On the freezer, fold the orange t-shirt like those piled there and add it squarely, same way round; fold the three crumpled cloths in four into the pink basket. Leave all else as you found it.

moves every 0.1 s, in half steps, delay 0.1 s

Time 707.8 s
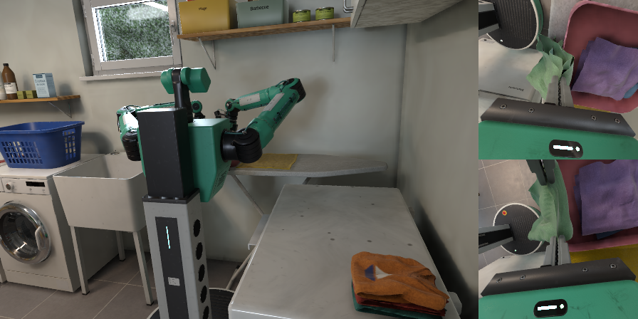C515 R475597694472596501529508595002e559527634 L450597701523596486528508596002e346551690

R516502558496500501500 L514502559494500503500e537506514
R516502558494500500500 L516502558496500501500e540506514
R516500555494500500500 L514500554496500501500
R508500534 L508500534
R504498510
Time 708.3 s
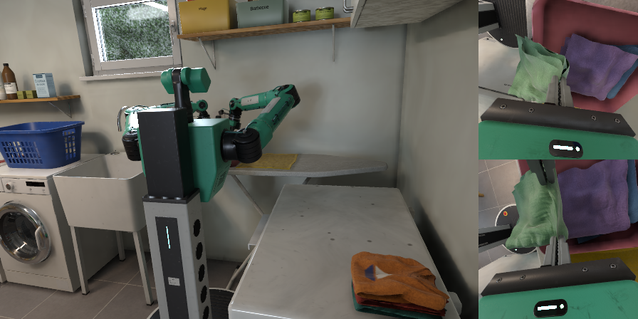C515 R479598710470595495528514595002e554533641 L454598717521596480529513595002e356552693

R500498497
hold
hold
hold
L500500500
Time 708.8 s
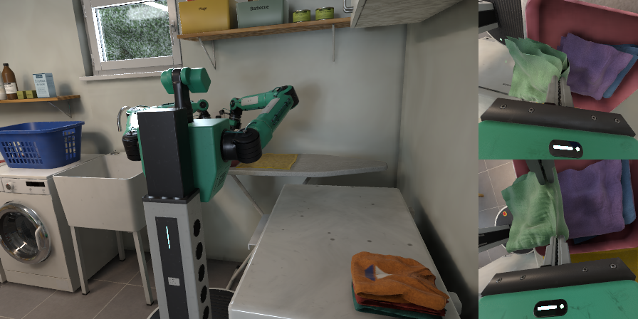C515 R479598711470595495528514595002e553534642 L454598719521596480529513595002e356552693

R500498500
L499498499
hold
hold
hold
R506502514497500503500 L504502516496500501500
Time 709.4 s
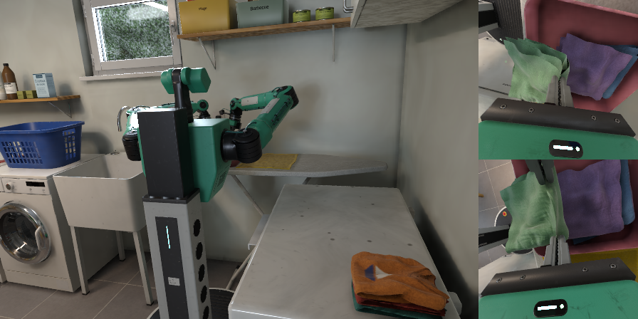C515 R479598712470595495528514595002e553534642 L454598719521596480529513595002e356552693

R510506533494500503500 L508506534493500501500
R513510544492500503500 L513508544492498503500
R510508544493500501500e465524530 L511508545494498503500
R510506541493500501500e462524530 L510506541494500503500
R510504538493500501500e460526528 L510506538494500503500
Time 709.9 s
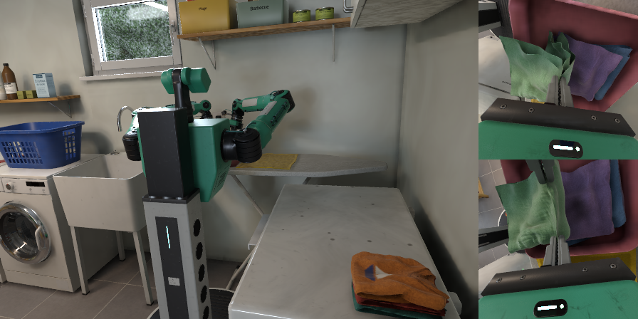C515 R481600721468594490528519594002e548539647 L456600728520595475528519594002e364554696

R510512533493500501500 L510510533494500503500
R508518528494500503500 L508518528494500503500
R508522523496500501500 L504520524494500503500
R507520521496500501500 L506522523496500501500
R507522521496502501500 L506520523496500501500
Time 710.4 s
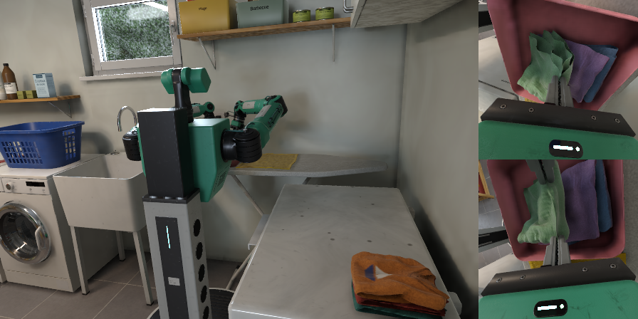C515 R483604730466593485527525593002e540545653 L458604737518593469528525593002e373557698

R506522523494500500500 L507520521496500501500
R507522521494500500500 L506520523494498503500e544514501
R506520520496500501500 L504520521494500503500e551512503
R507520518496500501500 L504518518496500501500e544514501
R507518516496500501500 L506518514496500501500
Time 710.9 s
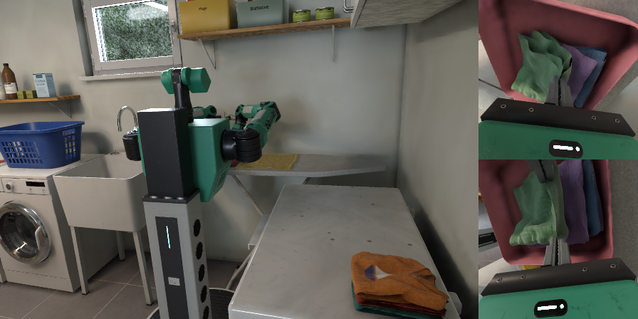C515 R485610736465592480527530591002e532553658 L460610744517592464527531591002e383561698

R504520513496500501500 L504518513496500501500
R503520511496500501500 L504520513497500503500
R503520511494500500500 L504518513497500503500
R504518510 L503518514496500501500
R506516508497500500500 L501518513496500501500
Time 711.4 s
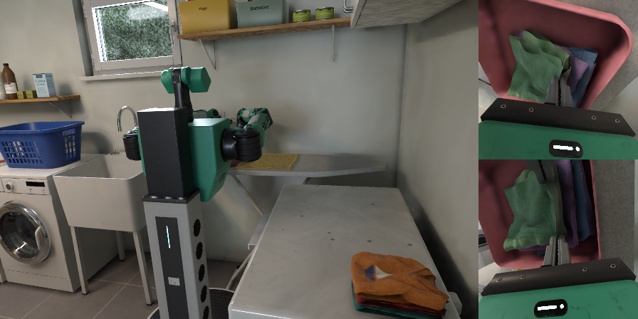C515 R486615741464590476527535590002e521561662 L461615748515591461527534590002e391565698

R504512504497500500500 L503516511496500501500
Re421540508 L501510504
R499502490500500500500
hold
hold
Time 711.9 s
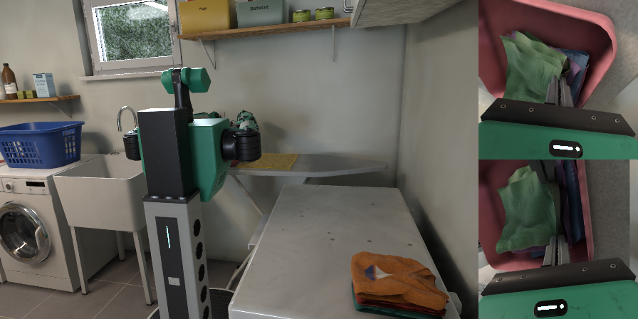C515 R486618744464590474527537589002e506569664 L462619751515589458527537589002e399568697

hold
hold
hold
L499498493
Re493508501
hold
